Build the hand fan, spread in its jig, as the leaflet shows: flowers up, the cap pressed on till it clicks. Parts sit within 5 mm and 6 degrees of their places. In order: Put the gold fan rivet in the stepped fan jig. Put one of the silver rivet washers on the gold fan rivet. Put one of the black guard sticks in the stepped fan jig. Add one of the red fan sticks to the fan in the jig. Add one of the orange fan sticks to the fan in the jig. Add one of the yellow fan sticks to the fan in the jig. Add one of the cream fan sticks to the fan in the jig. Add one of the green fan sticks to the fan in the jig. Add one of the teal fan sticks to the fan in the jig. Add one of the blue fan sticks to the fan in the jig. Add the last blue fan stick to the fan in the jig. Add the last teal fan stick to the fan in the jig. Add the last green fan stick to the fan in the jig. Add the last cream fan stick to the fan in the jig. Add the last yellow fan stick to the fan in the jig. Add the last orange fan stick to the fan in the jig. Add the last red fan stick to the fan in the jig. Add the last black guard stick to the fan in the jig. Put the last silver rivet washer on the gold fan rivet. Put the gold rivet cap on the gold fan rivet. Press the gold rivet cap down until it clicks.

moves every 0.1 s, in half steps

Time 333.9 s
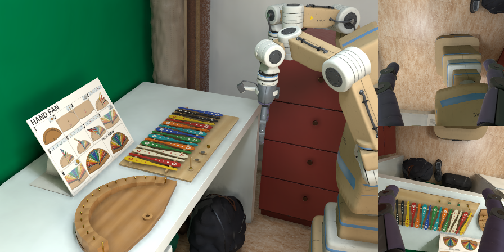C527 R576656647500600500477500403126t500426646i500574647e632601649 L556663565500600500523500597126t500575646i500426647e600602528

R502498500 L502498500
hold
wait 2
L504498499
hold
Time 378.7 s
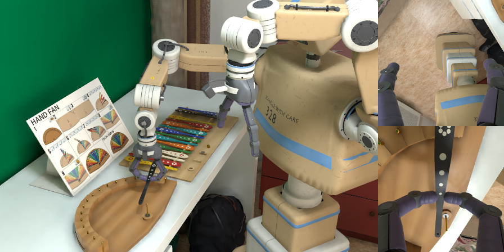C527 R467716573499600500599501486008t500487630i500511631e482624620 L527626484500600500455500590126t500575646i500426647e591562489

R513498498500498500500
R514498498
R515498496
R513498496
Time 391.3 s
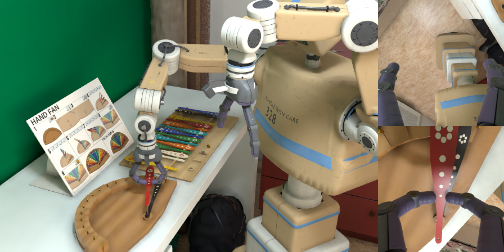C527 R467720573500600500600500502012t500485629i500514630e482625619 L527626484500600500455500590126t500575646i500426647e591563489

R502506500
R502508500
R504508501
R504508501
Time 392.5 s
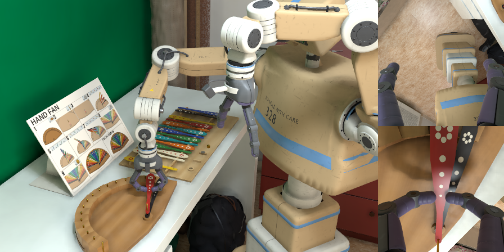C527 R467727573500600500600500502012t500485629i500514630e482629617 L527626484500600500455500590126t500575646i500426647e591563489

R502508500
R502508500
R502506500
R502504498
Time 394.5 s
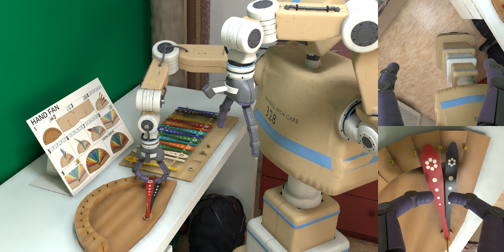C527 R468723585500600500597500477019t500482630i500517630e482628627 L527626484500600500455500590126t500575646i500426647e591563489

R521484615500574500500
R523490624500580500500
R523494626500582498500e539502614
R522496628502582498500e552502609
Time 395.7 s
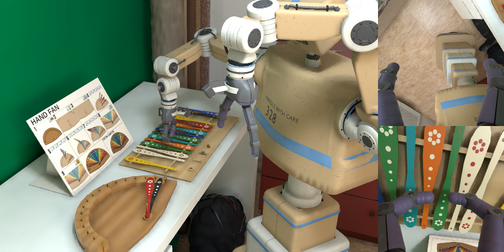C527 R481724659500600500469500405019t500482630i500517630e519633687 L527626484500600500455500590126t500575646i500426647e591563489

R509504540502528500500
R507500519500514500500
R503496507
R502496500
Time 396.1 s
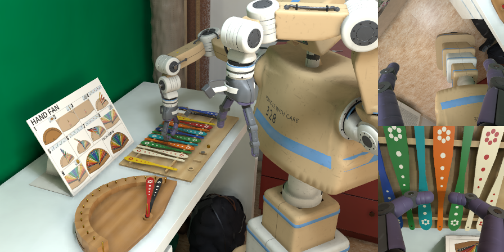C527 R481725663500600500460500408019t500482630i500517630e522633689 L527626484500600500455500590126t500575646i500426647e590563489

hold
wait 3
R500496498
hold
hold
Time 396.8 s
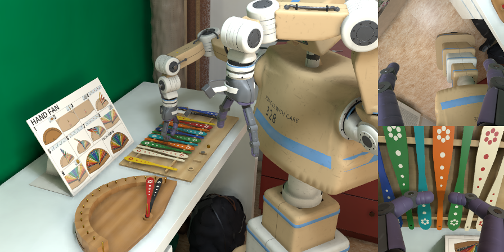C527 R481725663500600500460500408019t500482630i500517630e522633688 L527626484500600500455500590126t500575646i500426647e591563489

R502502498
R502510498
R504518499
R504522499
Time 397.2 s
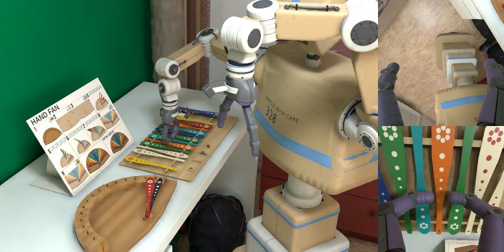C527 R481728663500600500460500408019t500482630i500517630e521633688 L527626484500600500455500590126t500575646i500426647e591563489

R502520500
R502516500
R502514498
R502508498
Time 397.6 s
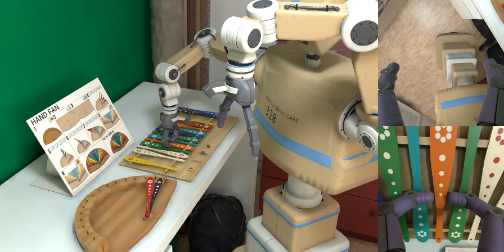C527 R481732663500600500460500408019t500482630i500517630e519634687 L527626484500600500455500590126t500575646i500426647e591563489

R502502500
hold
hold
R504500501t500506501i500496501
R504502501
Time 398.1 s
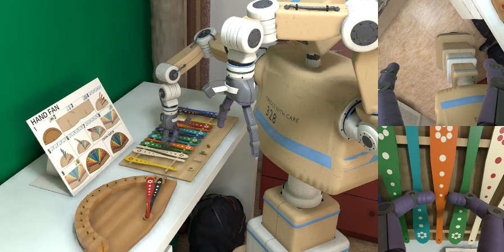C527 R481733663500600500460500408014t500485630i500516630e519634687 L527626484500600500455500590126t500575646i500426647e591563489

Ri500496501
Rt500499500i500499500
Rt500501498i500496497
Ri500495497
R504496501t500502499
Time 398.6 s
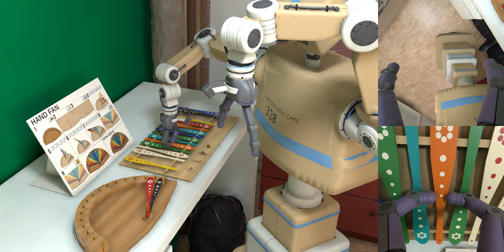C527 R481733663500600500460500408012t500486629i500515630e519634687 L527626484500600500455500590126t500575646i500426647e590563489

R502488498502498500500
R498474486502490500500i500496499
R494464466500478500500
R486458439500460500500
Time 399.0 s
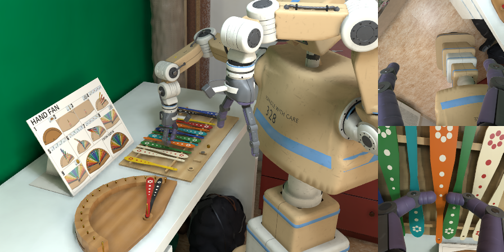C527 R480729660500600500468500405012t500485630i500514630e519633687 L527626484500600500455500590126t500575646i500426647e591563489

R480458415500444500500
R475462396500430498500
R470468381500418498500e411478428
R469474375500414500500e412472412 Le496500499
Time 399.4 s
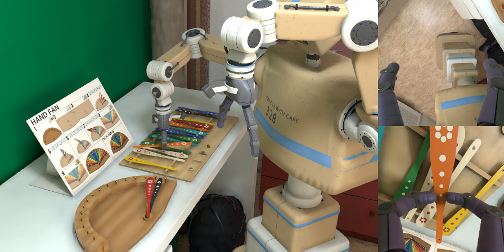C527 R475721638500600501518501402012t500485630i500514630e504630676 L527626484500600500455500590126t500575646i500426647e591563489

R469478375500414500500
R470480371498412500500
R470482371498412500500
R471486373500414500500t500504498i500496498
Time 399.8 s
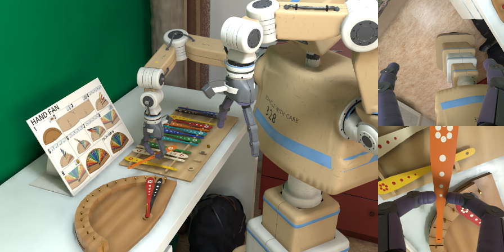C527 R467718611500600501573500432012t500485630i500514630e489626654 L527626484500600500455500590126t500575646i500426647e591562489

R471492375500416500500e459482373
R472496379498418500500e473490376
R473498386498422500500e484498380
R477502401498432502500e494500393
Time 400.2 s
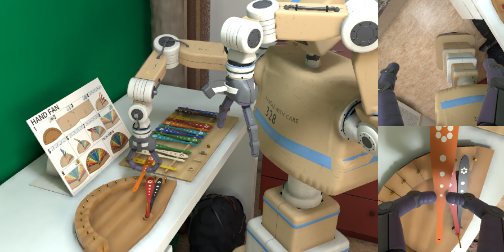C527 R461717586501600501599499486012t500486630i500514630e482624628 L527626484500600500455500590126t500575646i500426647e591563489

R480502415500442502500
R488500443500460502500
R494498464498474502500
R498498486498488502500
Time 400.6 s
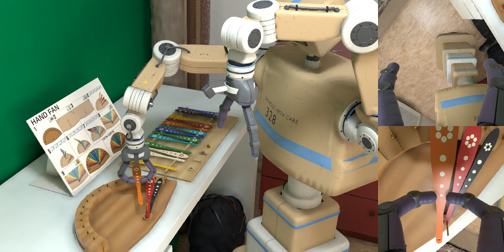C527 R457718572501600501598499519012t500486630i500514630e482624613 L527626484500600500456500590126t500575646i500426647e591563490

R501498496
hold
hold
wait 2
R504498503
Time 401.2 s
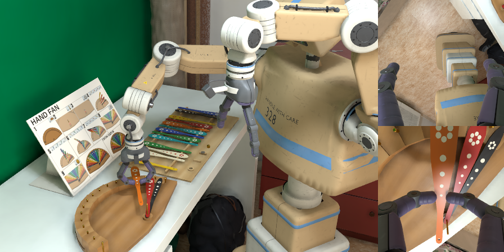C527 R457718571500600500598500520012t500486630i500514630e482624613 L527626484500600500455500590126t500575646i500426647e591563490

hold
hold
hold
R506496501
R510498502
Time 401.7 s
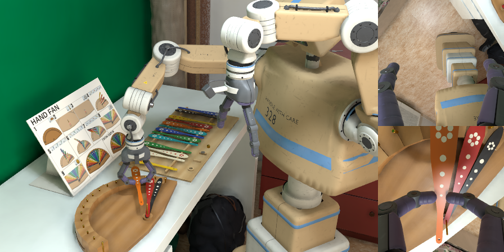C527 R458718572500600500598500520012t500486630i500514630e482624613 L527626484500600500455500590126t500575646i500426647e591563490

R513498504
R513498504
R514498502
R514500502
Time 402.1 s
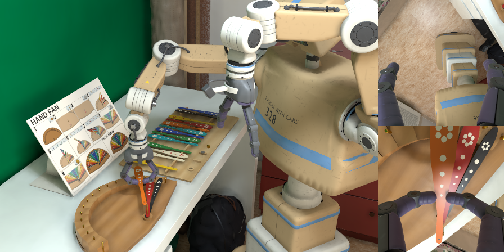C527 R460719572500600500598500520012t500486630i500514630e482624615 L527626484500600500455500590126t500575646i500426647e591563490

R514500502500502500500
R514500502
R510502502
R506502501
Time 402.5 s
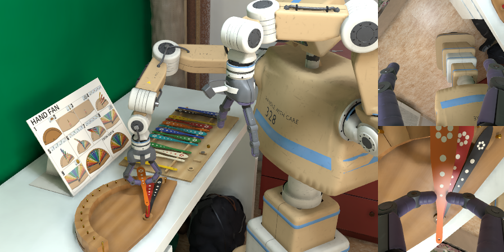C527 R462720573500600500598500519012t500486630i500514630e482624616 L527626484500600500455500590126t500575646i500426647e591563490

R504504501
R502506500
R502506500
R502506500
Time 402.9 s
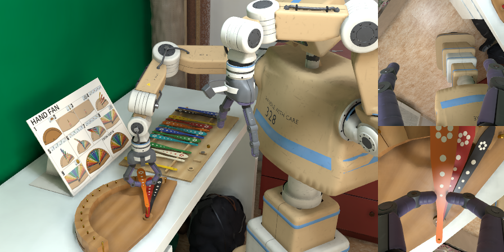C527 R462722573500600500598500519012t500486630i500514630e482625616 L527626484500600500455500590126t500575646i500426647e591563490

R502508500
R504510501
R504508501
R502508500
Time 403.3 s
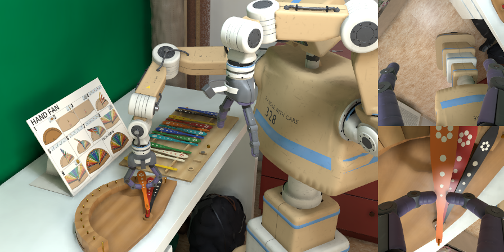C527 R462724573500600500598500519012t500486630i500514630e482627616 L527626484500600500455500590126t500575646i500426647e591563490

R502508498
R502508498
R502508500
R502508500
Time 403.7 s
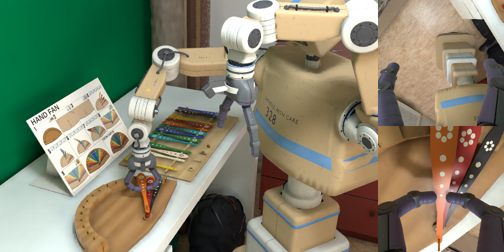C527 R462727573500600500598500519012t500486630i500514630e482629615 L527626484500600500455500590126t500575646i500426647e591563490

R504508501
R504508501
R502508500
R502506500
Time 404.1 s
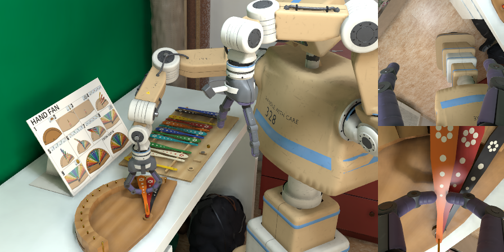C527 R462729573500600500598500519012t500486630i500514630e482630615 L527626484500600500455500590126t500575646i500426647e591563490

R502504500
hold
hold
Rt500503499
Rt500501499i500498499
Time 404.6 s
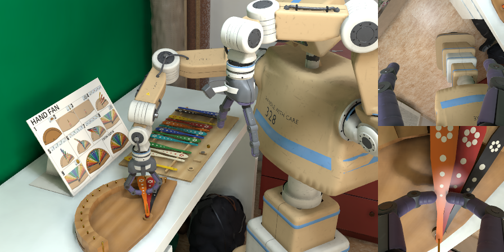C527 R462730573500600500598500519012t500486630i500514630e482631614 L527626484500600500455500590126t500575646i500426647e591563490

Rt500499500i500501500
Rt500497500i500503500
hold
Ri500502500
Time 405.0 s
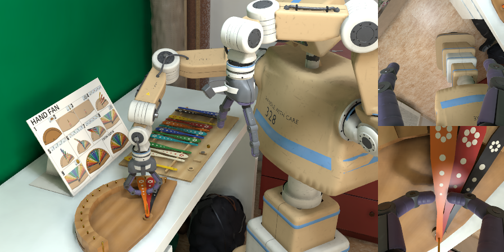C527 R462730573500600500598500519016t500483630i500516630e482631614 L527626484500600500455500590126t500575646i500426647e591563490

Rt500499500
R504494501t500499500
R504488501
R505480509500498500500
R508474522500496500500
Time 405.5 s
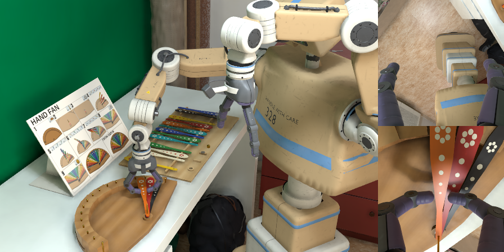C527 R462728574500600500598500520018t500482630i500517630e482629616 L527626484500600500455500590126t500575646i500426647e591563490

R514470545500490500500
R522472571500486500500
R528478598500482500500
R532486617500478500500
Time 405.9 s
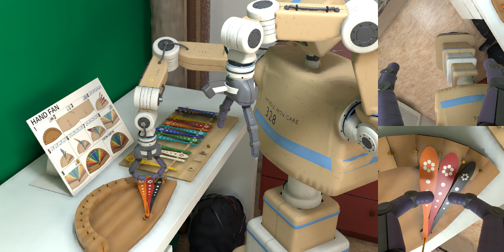C527 R466723588499600500596501529018t500482630i500517630e482625632 L527626484500600500455500590126t500575646i500426647e591563489

R535494624500476498500
R539496628502476498500
R537496624502476500500
R535496624500476500500
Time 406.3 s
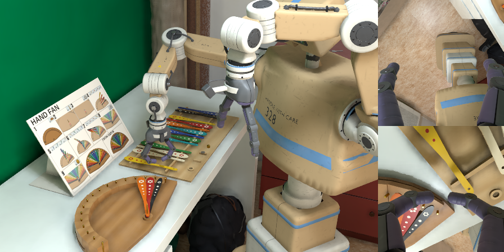C527 R473722615499600500589501546018t500482630i500517630e491625658 L527626485500600500455500590126t500575646i500426647e591563489

R535498624500476498500
R537498624502476498500
R537498626502476500500
R537498626502476500500
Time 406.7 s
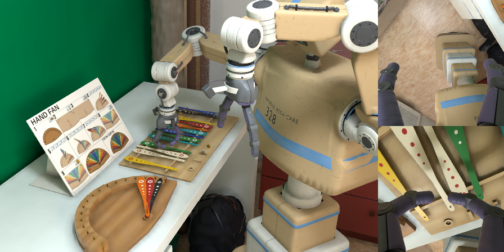C527 R481722642500600499579501561018t500482630i500517630e510630681 L527626484500600500455500590126t500575646i500426647e591563489

R537498624502474500500e599528562 Le496500501
R537496626502474500500e593508549
R536496630504476499500e583486537
R533496624502476500500e569472524 Le495500503
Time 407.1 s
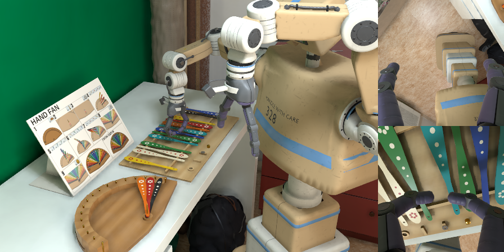C527 R488722669500600499567501574018t500482630i500517630e531633692 L527626484500600500455500590126t500575646i500426647e591563489

R535498626502476500500e558462516
R533498624502476500500e549472512
R532500619502476502500
R533504611502478502500
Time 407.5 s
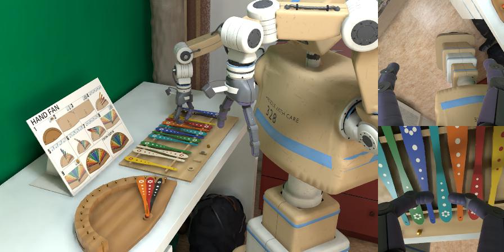C527 R495723696500600499553501585018t500482630i500517630e543627695 L527626484500600500455500590126t500575646i500426647e591563489

R531506601502480500500
R524506583502482500500
R517506564502486500500
R514502539502492500500
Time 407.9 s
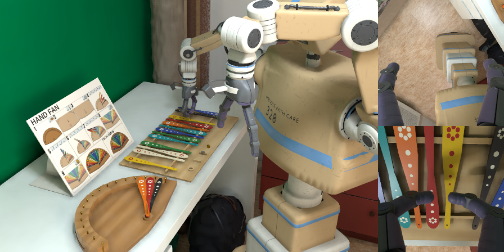C527 R500725715500600499541501591018t500482630i500517630e542626695 L527626484500600500455500590126t500575646i500426647e591563489

R509498520
hold
hold
R502498498
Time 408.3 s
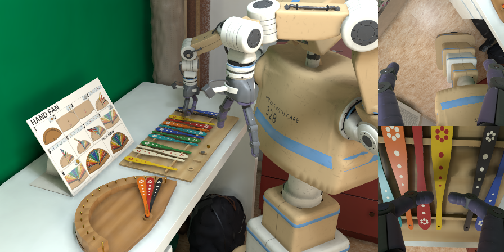C527 R501725717500600500540500592018t500482630i500517630e542626695 L527626484500600500455500590126t500575646i500426647e591563489

hold
R502498498
R502504498
R502512498
R502520498
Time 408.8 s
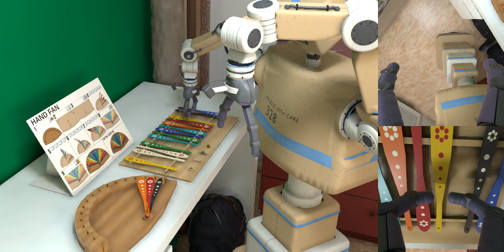C527 R501727717500600500540500592018t500482630i500517630e541626695 L527626484500600500455500590126t500575646i500426647e591563489

R500520498
R502520500
R502516500502498502500
R502512498
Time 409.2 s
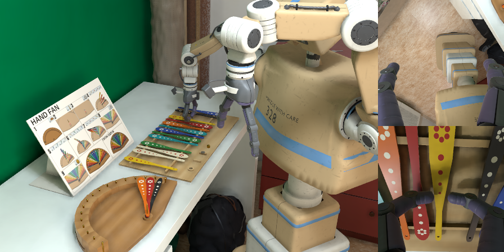C527 R501732717500600500540500592018t500482630i500517630e540628695 L527626484500600500455500590126t500575646i500426647e591563489

R502508498500500500500
R502502498
hold
Rt500499501
hold
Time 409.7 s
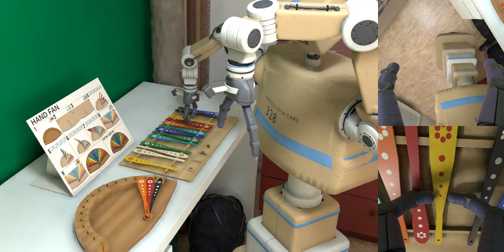C527 R501733717500600500540500592018t500483629i500517630e539628694 L527626484500600500455500590126t500575646i500426647e591563489

Rt500504501i500495500
R504498503
R505500505t500504500
R505500505t500499500i500499500
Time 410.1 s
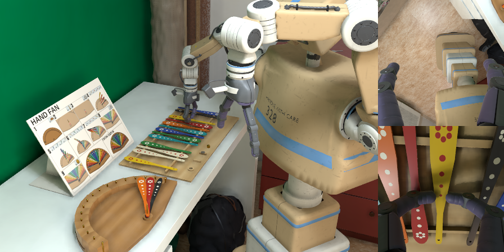C527 R501733718500600500540500592013t500485630i500514630e539629694 L527626484500600500455500590126t500575646i500426647e591563489

Rt500501499i500497499e494498499
R504500503t500502499i500495498
R504498501t500503499i500496498
R504492501
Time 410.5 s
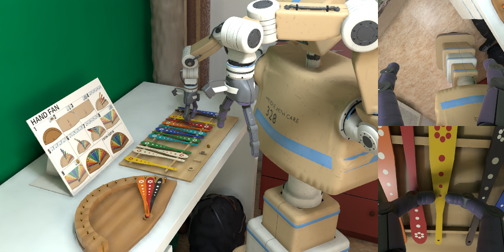C527 R501733718500600500540500592012t500485629i500513630e538628694 L527626484500600500455500590126t500575646i500426647e590563489

R501484496e500486500
R497472481500502500500t500503499
R491464458500506500500
R479458431500510500500
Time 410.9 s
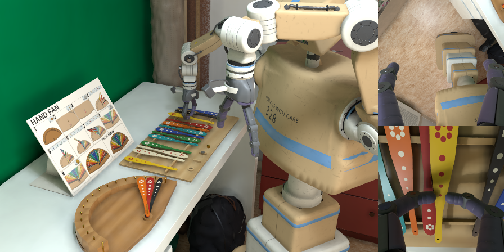C527 R500727712500600500543500590012t500485630i500513630e540625695 L527626484500600500455500590126t500575646i500426647e591563489

R471460408500514500500
R467470389500518500500
R463478376498520500500
R461488372498520500500
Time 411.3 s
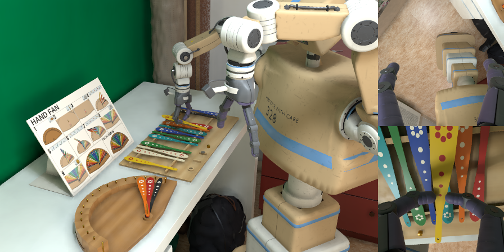C527 R492722688500600501554500584012t500485630i500513630e539624694 L527626484500600500455500590126t500575646i500426647e590563489

R460496369498518500500
R460498369498518500500
R460496367498520500500
R462496368500522500500
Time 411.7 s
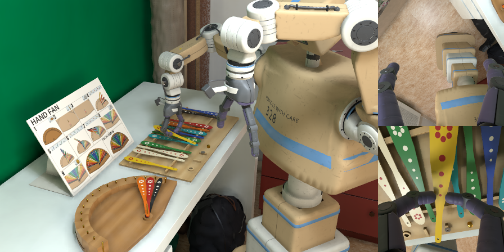C527 R483722661500600500565500576012t500485630i500513630e524629690 L527626484500600500455500590126t500575646i500426647e591563489

R463496372500520500500
R460492367498520500500
R460488369498520500500e402514420
R461486372500520500500e408498409
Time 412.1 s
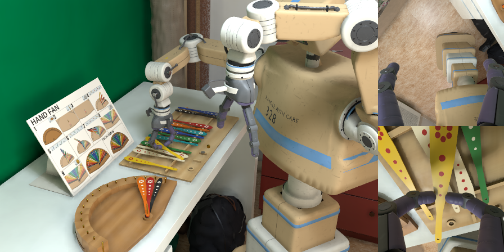C527 R474721633500600500575500566012t500485630i500513630e505635676 L527626484500600500455500590126t500575646i500426647e591563489

R460480369500520500500e409480393
R462482368500520500500e421468385
R461482372500520500500e432456377
R461486373500520500500e450458369
